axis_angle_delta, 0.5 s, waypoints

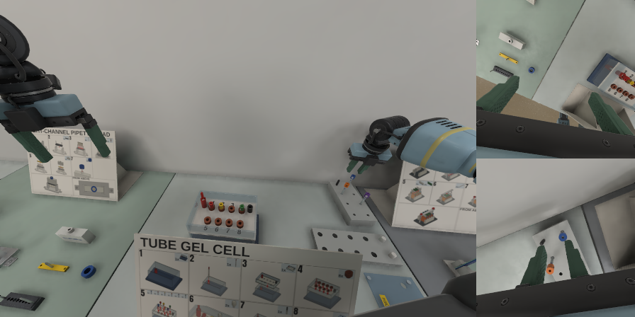R 558 -565 981, 18 -7 -98, -42 -91 -1, 30. L 504 298 1201, 0 0 -100, 0 -100 0, 110. Base. Camera 155 -15 1405, 79 -13 -60, -17 -99 0

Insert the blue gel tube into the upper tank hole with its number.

right position: 0.4 -1.8 -1.0; rotation: -0.36 -0.16 0.92 3.6
left position: 0.0 0.0 0.0
base: 0.0 0.0 0.0
